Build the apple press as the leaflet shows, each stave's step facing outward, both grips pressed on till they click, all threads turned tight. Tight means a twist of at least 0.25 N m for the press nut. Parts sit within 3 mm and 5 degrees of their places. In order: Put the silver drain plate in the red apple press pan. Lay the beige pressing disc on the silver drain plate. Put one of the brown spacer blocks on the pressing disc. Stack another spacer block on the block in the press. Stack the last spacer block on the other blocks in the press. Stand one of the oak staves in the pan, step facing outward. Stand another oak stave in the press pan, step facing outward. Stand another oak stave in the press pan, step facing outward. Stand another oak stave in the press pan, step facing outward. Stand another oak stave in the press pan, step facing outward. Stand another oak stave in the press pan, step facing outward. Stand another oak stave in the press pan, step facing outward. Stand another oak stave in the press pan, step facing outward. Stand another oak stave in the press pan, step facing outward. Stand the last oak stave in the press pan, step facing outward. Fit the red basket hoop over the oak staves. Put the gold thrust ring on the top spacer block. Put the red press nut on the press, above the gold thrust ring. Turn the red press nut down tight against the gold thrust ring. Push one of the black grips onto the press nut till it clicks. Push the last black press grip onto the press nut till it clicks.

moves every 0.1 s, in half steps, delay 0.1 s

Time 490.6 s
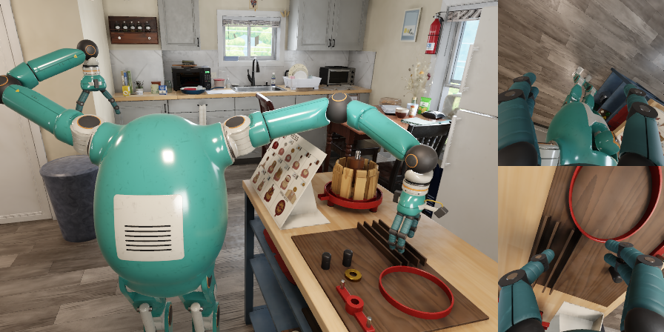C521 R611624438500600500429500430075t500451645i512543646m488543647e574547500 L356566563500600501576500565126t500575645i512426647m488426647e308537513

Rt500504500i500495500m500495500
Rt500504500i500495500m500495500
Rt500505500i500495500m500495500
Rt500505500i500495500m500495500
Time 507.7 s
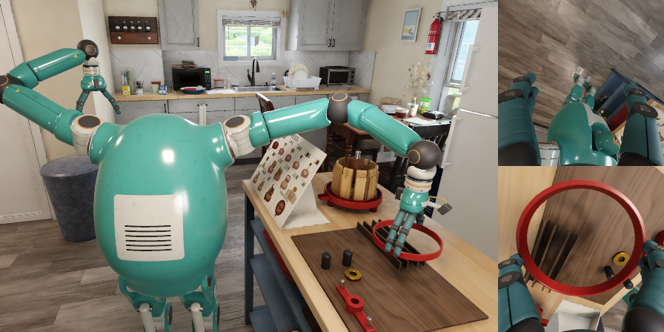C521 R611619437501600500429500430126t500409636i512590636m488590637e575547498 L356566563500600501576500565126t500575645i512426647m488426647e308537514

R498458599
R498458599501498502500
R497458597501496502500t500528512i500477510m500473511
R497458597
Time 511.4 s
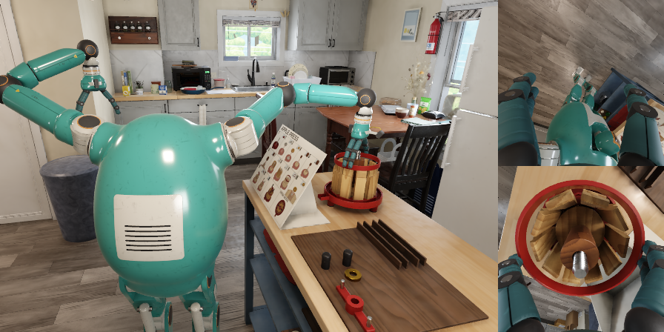C521 R608604541500600500437500423126t500409635i512589637m488589637e537546563 L356566563500600501576500565126t500575645i512426647m488426647e308537513

R499520498
R500520500
R501518502502500499500t500528512i500477510m500475510
R500510500
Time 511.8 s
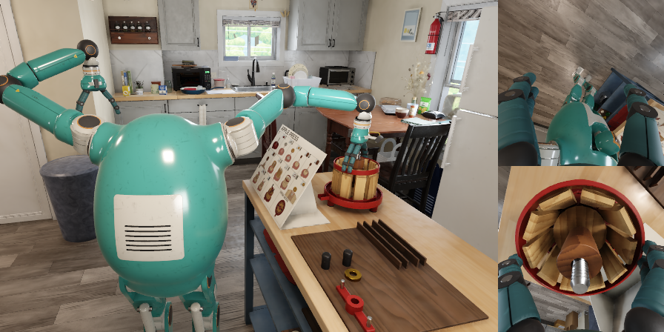C521 R608609541499600500437500423126t500409635i512589637m488589637e537548563 L356566563500600501576500565126t500575645i512426647m488426647e308537513

hold
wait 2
R500500500t500514507i500489506m500488506
Rt500501500i500500501m500500501
Rt500499499i500501499m500501499
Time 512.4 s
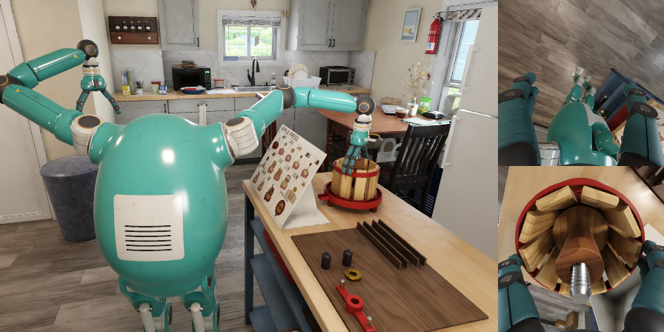C521 R608611541500600501437500423126t500408635i512589637m488589637e537548563 L356566563500600501576500565126t500575645i512426647m488426647e308537513

Rt500497498i500502498m500502498
Rt500497497i500503497m500503497
Ri500503498m500503498
Ri500501499
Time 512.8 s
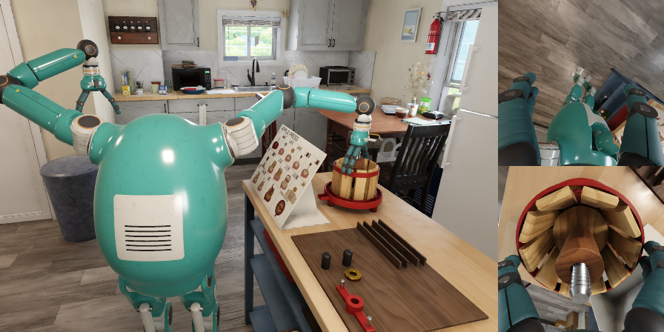C521 R608610541500600501437500423126t500405632i512593634m488592635e537548563 L356566563500600501576500565126t500575645i512426647m488426647e308537513

Rt500500501
Rt500501501
Ri500501500
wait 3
R500482500t500495496i500505497m500505497
R499466498t500493494i500508495m500509495
R497460490500502500500t500493494
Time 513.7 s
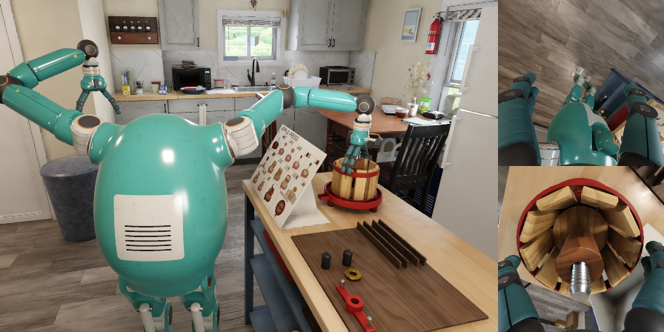C521 R608609541500600501437500423126t500404631i512595633m488595633e537548563 L356566563500600500576500565126t500575645i512426647m488426647e308537513

R493464477500504500500t500506505i500495503m500494504
R487478454500510500500t500512510i500488508m500487508
R482492430500516500500t500512510i500488508
R476502411500520500500t500513509i500490506m500491505
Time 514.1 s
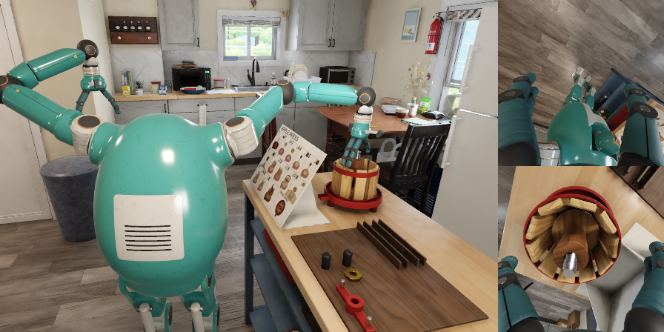C521 R606602536500600501434500425126t500405632i512595634m488595634e537544562 L356566563500600501576500565126t500575645i512426647m488426647e308537513

R474506399500522500500t500513509i500491506m500490507
R471508396498524501500t500513508i500486509m500487509
R470510394498524501500t500511505i500487507m500487508
R471510396500524500500t500510502i500486505m500485505
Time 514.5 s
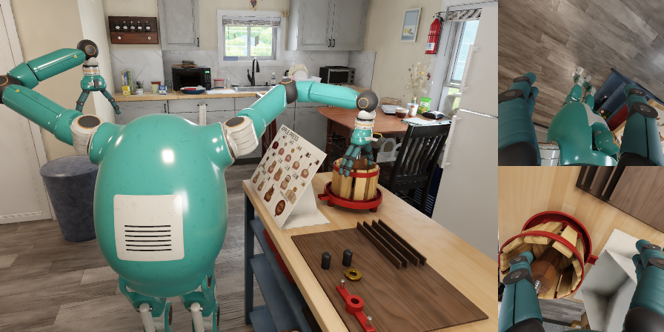C521 R600603515500600501422501437126t500421643i512583642m488583642e541542559 L356566563500600501576500565126t500575645i512426647m488426647e308537513

R471512396500524500500i500486502m500484502e545504465
R473514395498524501500i500487500m500488500
R473518395498524501500i500489500m500489500
R471522396498524501500t500502500i500489500m500489500
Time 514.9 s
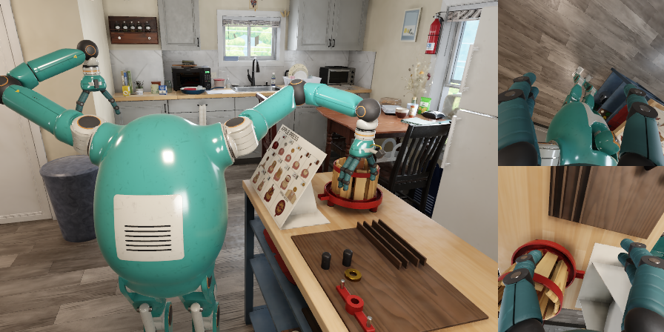C521 R594606492500600501412501452117t500431646i512564647m488564647e550543551 L356566563500600500576500565126t500575645i512426647m488426647e308537514

R471528396500524500500t500510500i500488500m500488500
R472532400500524500500t500511500i500489500m500489500
R473536402498524501500t500511500i500489500m500489500
R473536402498524501500t500509500i500489500m500489500
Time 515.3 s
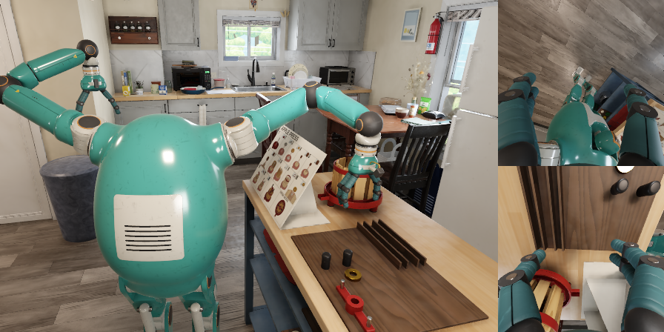C521 R588612469500600501405501469095t500439646i512550647m488551647e562543537 L356566563500600501576500565126t500575645i512426647m488426647e308537514

R472536400498524501500t500509500i500489500m500489500
R472536400500524500500t500509500i500495500m500495500
R473536402500524500500t500510500i500496500m500496500
R476536411498522501500t500510500
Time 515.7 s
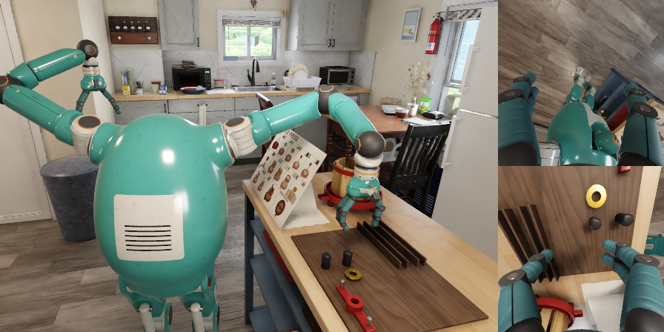C521 R582620447500600501401500487072t500450646i512539647m488539647e571544518 L356566563500600500576500565126t500575645i512426647m488426647e308537514

R480536424497518499500t500510500
R485534446497512499500t500505499i500493499m500493499
R490530468500508500500t500502500i500499500m500499500
R496516487500504500500t500507499i500495499m500495499
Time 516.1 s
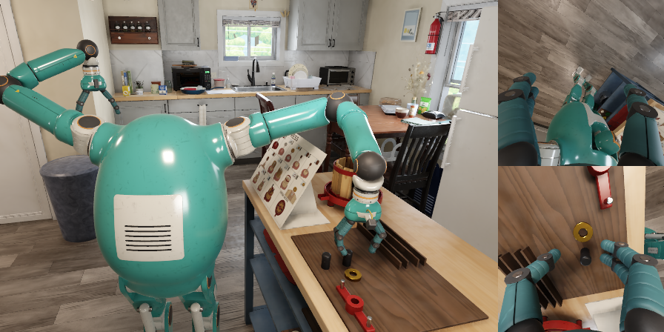C521 R577628430500600500400500501058t500461646i512536647m488536647e574547501 L356566563500600501576500565126t500575645i512426647m488426647e308537514

R499504496t500501500i500502500m500502500
hold
hold
Rt500499500
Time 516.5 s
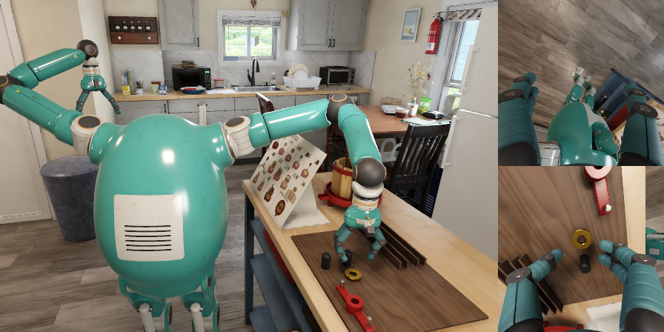C521 R577630429500600500400500503055t500463645i512535646m488535646e575547499 L356566563500600500576500565126t500575645i512426647m488426647e308537514

hold
hold
R500518500
R500538500
R500552500
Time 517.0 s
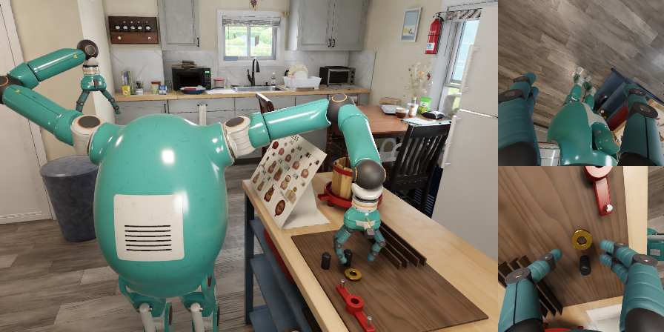C521 R577632429500600500400500503057t500462645i512536646m488536646e575548498 L356566563500600501576500565126t500575645i512426647m488426647e308537514

R500558500t500504500i500496500m500496500
R500548500t500505500i500495500m500495500
R500532500t500505500
R500516500t500505500i500495500m500495500
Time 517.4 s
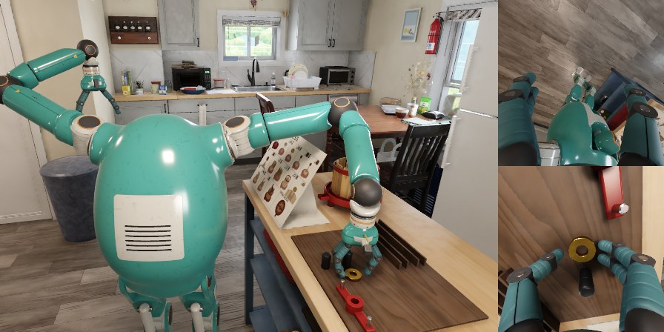C521 R577643429500600501400500503050t500466645i512532646m488532646e575549494 L356566563500600501576500565126t500575645i512426647m488426647e308537514

Rt500505500i500495500m500495500
Rt500505500
Rt500505500i500495500m500495500
Rt500505500m500495500
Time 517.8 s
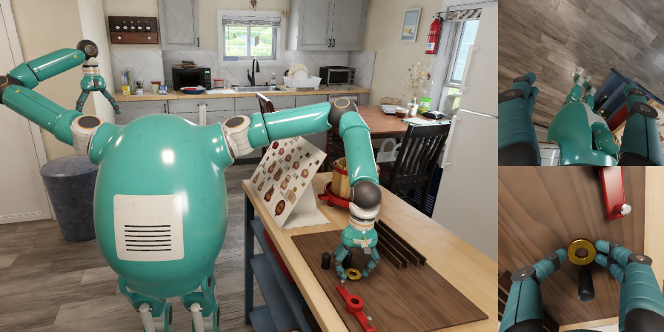C521 R577644428500600500400500503041t500471645i512529646m488528646e575550493 L356566563500600501576500565126t500575645i512426647m488426647e308537514

Rt500505500i500495500m500499500
Rt500505498i500497499m500497499
Rt500516495i500488497m500488497
R500500500t500526489i500480493m500479493
R500484500t500528487i500477492m500476492
R501462502t500528487i500477492m500476492
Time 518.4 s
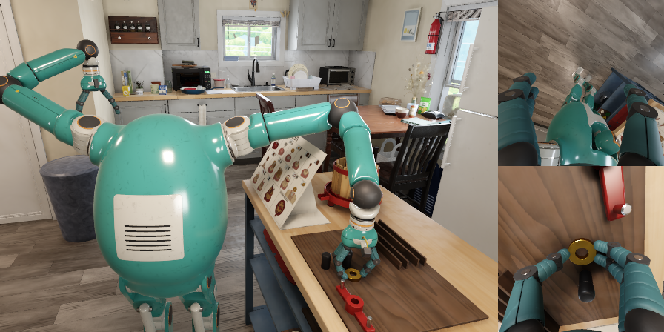C521 R577644428500600500400500503034t500475645i512526646m488527646e575550493 L356566563500600501576500565126t500575645i512426647m488426647e308537514

R502436506t500527488
R504420511
R507418523
R510424539
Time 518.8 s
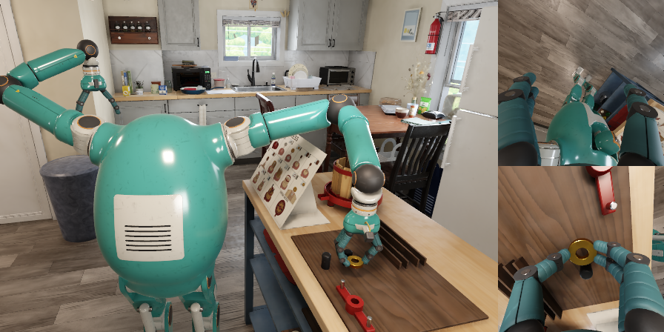C521 R577632430500600500400500503034t500476644i512526646m488527646e575547499 L356566563500600501576500565126t500575645i512426647m488426647e308537514

R517434560
R521444579
R527454590
R526464595e473502586
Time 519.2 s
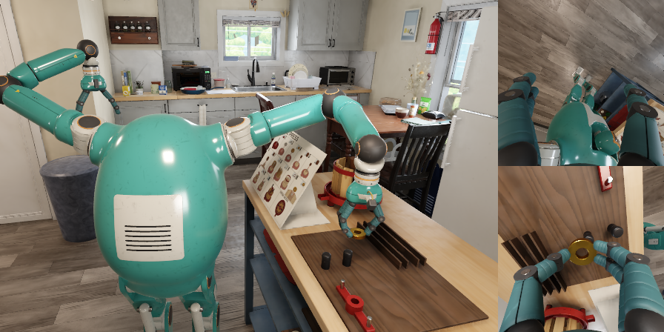C521 R581617442500600500400500503033t500476644i512526646m488527646e572545515 L356566563500600501576500565126t500575645i512426647m488426647e308537514

R526470595
R528470594
R529468598
R526470597
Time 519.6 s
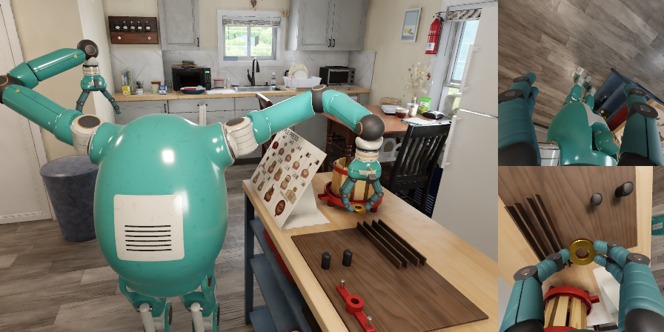C521 R587610463500600500400500503033t500476644i512526646m488527646e564545534 L356566563500600501576500565126t500575645i512426647m488426647e308537514

R526470597
R526468595
R528468596
R528468596
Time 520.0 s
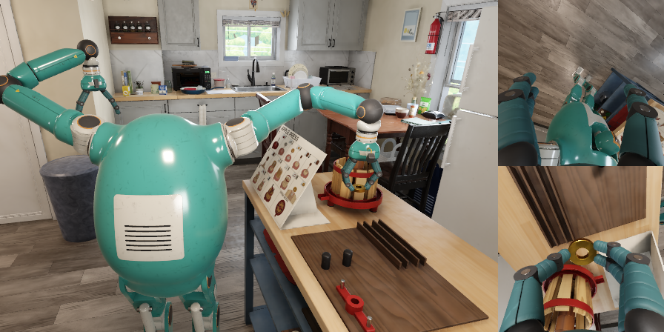C521 R592603484500600500400500503033t500476644i512526646m488527646e554545548 L356566563500600501576500565126t500575645i512426647m488426647e308537514

R526468597
R526470597
R528470596
R528468594
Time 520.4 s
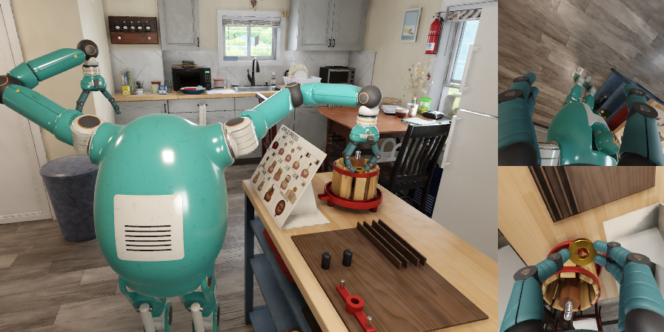C521 R598596506500600500400500503033t500476644i512526646m488527646e545545557 L356566563500600501576500565126t500575645i512426647m488426647e308537514

R526470595e475490514
R526470597e475476508
R527474590e484480503
R524482581500500500500e492492502
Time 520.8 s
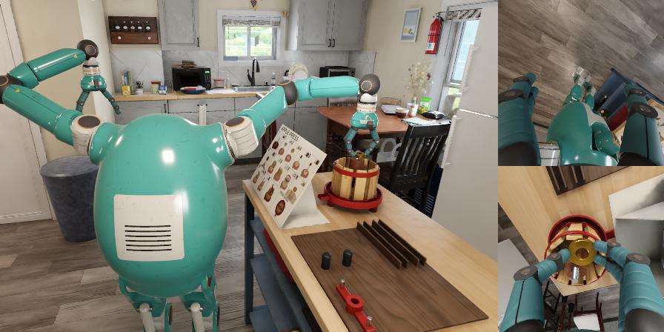C521 R604589527500600500400500503033t500476644i512526646m488527646e539543560 L356566563500600500576500565126t500575645i512426647m488426647e308537514

R517496560e497502503
R510506539
R505506517
hold
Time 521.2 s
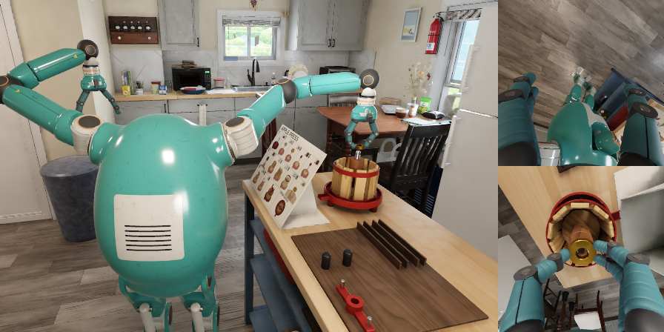C521 R608588540500600500400500503033t500476644i512526646m488527646e538543561 L356566563500600501576500565126t500575645i512426647m488426647e308537514

hold
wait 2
R501504502
R501510502
R501512502
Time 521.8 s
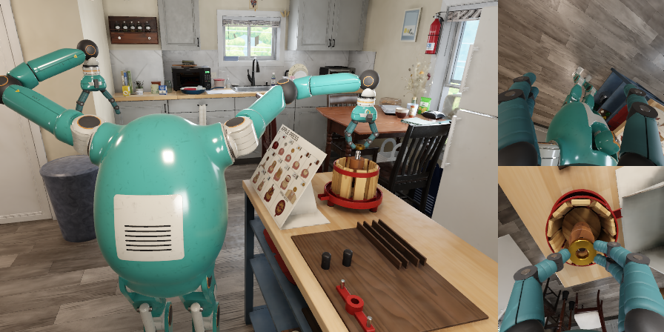C521 R608588541500600500400500503033t500476644i512526646m488527646e538543561 L356566563500600501576500565126t500575645i512426647m488426647e308537514

R501514502
R500514500
R500512500
hold
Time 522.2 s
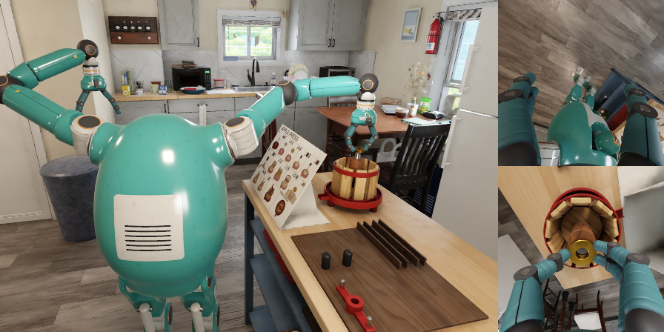C521 R608591541500600500400500503033t500476644i512526646m488527646e538545562 L356566563500600501576500565126t500575645i512426647m488426647e308537514

hold
hold
R500510500
R500520500
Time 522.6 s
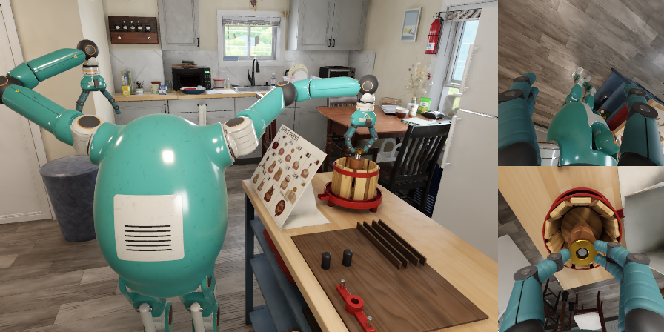C521 R608592541500600500400500503033t500476644i512526646m488527646e538545562 L356566563500600501576500565126t500575645i512426647m488426647e308537514

R500522500
R500522500
R500518500
R500512500
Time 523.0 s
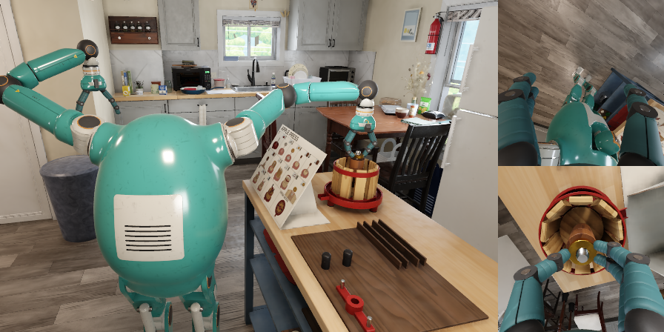C521 R608597541500600500400500503033t500476644i512526646m488527646e538547563 L356566563500600501576500565126t500575645i512426647m488426647e308537514

R500506500
hold
Rt500526489i500476492m500475491
hold
Rt500520493i500482495m500481495
Rt500507498i500494499m500493499
Rt500499500i500501500m500501500
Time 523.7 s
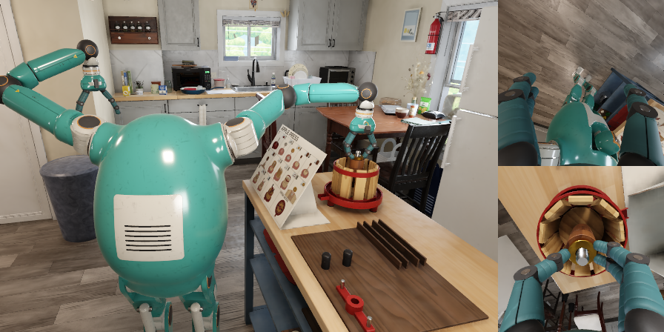C521 R608599541500600500400500503034t500476644i512526646m488526646e538548563 L356566563500600501576500565126t500575645i512426647m488426647e308537514

Rt500498500i500502500m500502500
Rt500498500i500503500m500503500
hold
hold
Rm500499500
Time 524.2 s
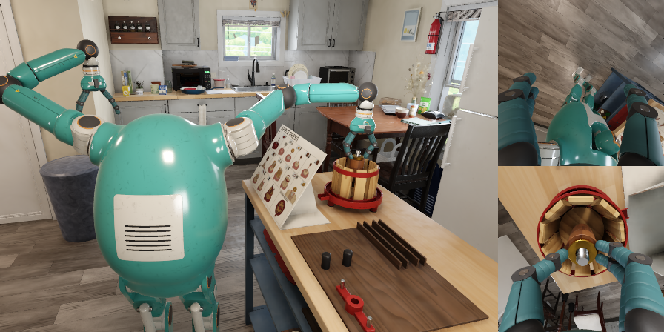C521 R608599541500600500400500503041t500471645i512529646m488529646e538548563 L356566563500600501576500565126t500575645i512426647m488426647e308537514

Rt500498500m500499500
Rt500497500m500499500
Rm500501500
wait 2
R500482500t500494500i500506500m500506500
R498468494
R492476475
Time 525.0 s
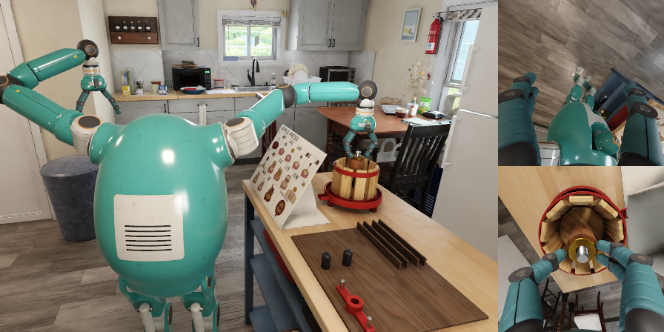C521 R608596541500600500400500503049t500467645i512532646m488532646e538547563 L356566563500600501576500565126t500575645i512426647m488426647e308537514

R487490454500498500500t500499500i500501500m500501500
R481504428502496499500
R475514409500496500500
R470522398500494500500
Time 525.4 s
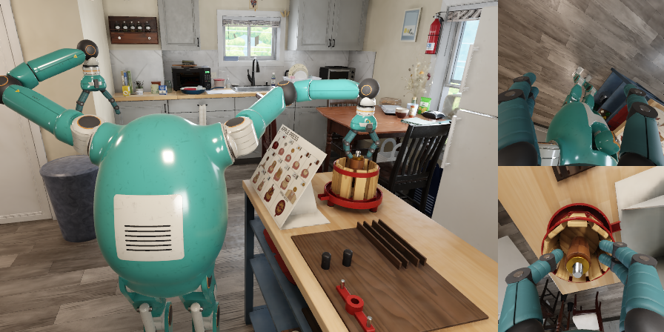C521 R605595529501600501400501501054t500464645i512534646m488535646e538545562 L356566563500600501576500565126t500575645i512426647m488426647e308537514

R471524396500494500500
R472524398498494501500
R472526398498494501500
R472526398
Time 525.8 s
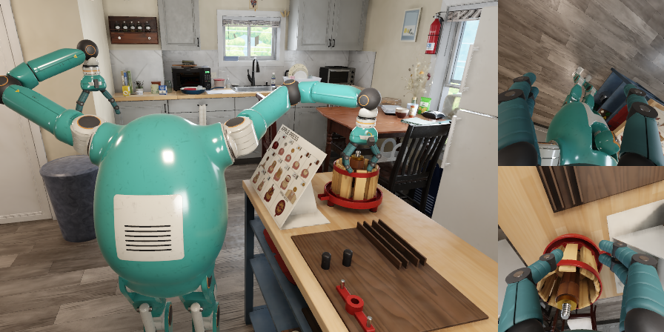C521 R599600506501600500400501496053t500464645i512534646m488535646e543543557 L356566563500600501576500565126t500575645i512426647m488426647e308537514

R472524398500496500500
R470524398500494500500
R470524398498494501500
R471524396498494501500
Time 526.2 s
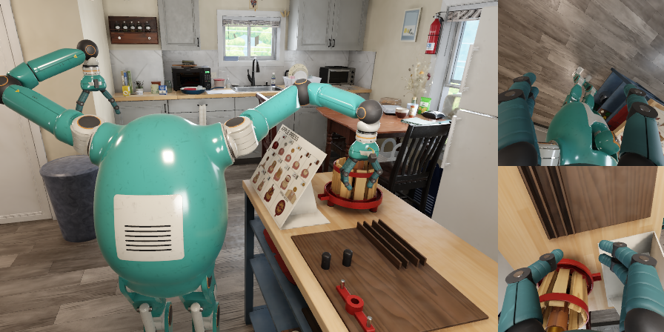C521 R592606484500600501400500493053t500464645i512534646m488535646e553542548 L356566563500600501576500565126t500575645i512426647m488426647e308537514

R472524398498494501500e550506434
R472526398498494501500
R472526398500494500500
R471524396500496500500
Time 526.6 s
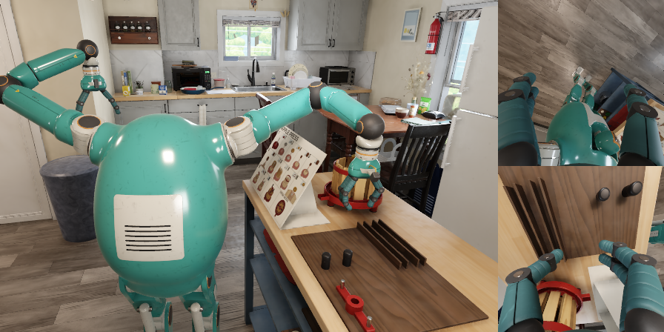C521 R586611461500600500401500488053t500464645i512534646m488535646e563542534 L356566563500600501576500565126t500575645i512426647m488426647e308537514

R471524396498496501500
R472524398497494499500
R472526398499494498500
R470526398500494500500
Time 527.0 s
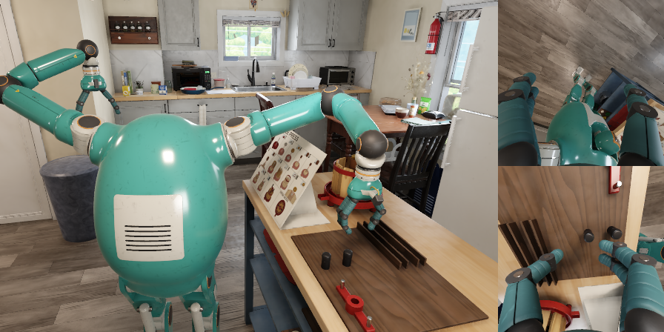C521 R580617438500600501401500484053t500464645i512534646m488535646e572544513 L356566563500600500576500565126t500575645i512426647m488426647e308537514

R470524398498494501500
R472524398497496499500
R472526400499496498500
R473526408500496500500
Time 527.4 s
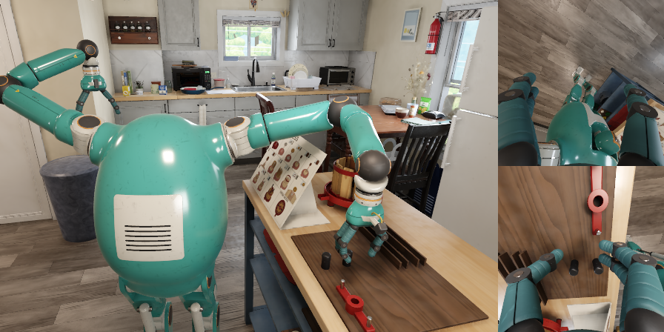C521 R573622416500600501402500480053t500464645i512534646m488535646e575548491 L356566563500600500576500565126t500575645i512426647m488426647e308537514

R477528421498496501500
R484528444497496499500
R489526466
R495516485
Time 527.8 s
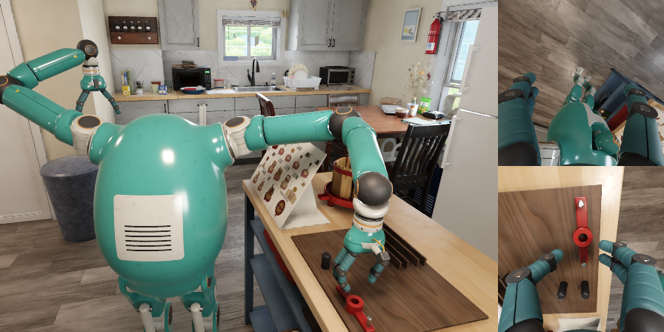C521 R569628401500600501403500477053t500464645i512534646m488535646e573553474 L356566563500600501576500565126t500575645i512426647m488426647e308537514

hold
hold
hold
hold
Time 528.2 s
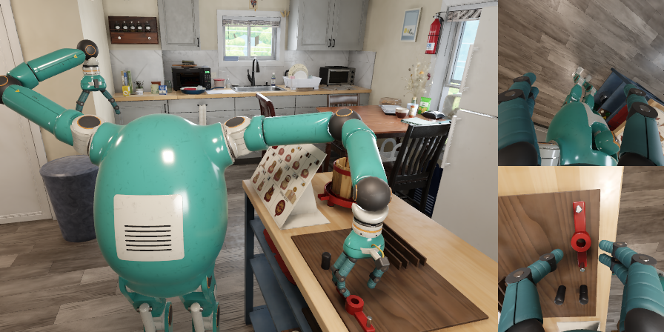C521 R569630400500600500403500477053t500464645i512534646m488535646e572554471 L356566563500600501576500565126t500575645i512426647m488426647e308537514

R503514501
R503530501
R503544501
R503548501t500503500i500496500m500496500
